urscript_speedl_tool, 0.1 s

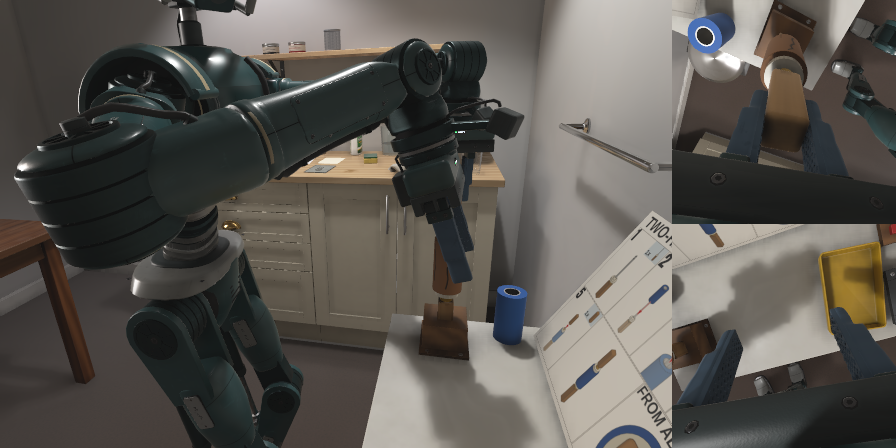R 137 199 436, 32 94 -10, -32 0 -95, 72. L 192 195 681, -1 100 0, -100 -1 4, 27. Base. Camera 1291, -1 34 94, 100 4 0

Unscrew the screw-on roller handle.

speedl(in_tool([0.000, 0.000, 0.000, 0.00, 0.00, 0.00]), a=5) # right
rq_move(88) # right
speedl(in_tool([0.000, 0.000, 0.000, 0.00, 0.00, 0.00]), a=5) # left
rq_move(211) # left
set_base([0.000, 0.000, 0.00])
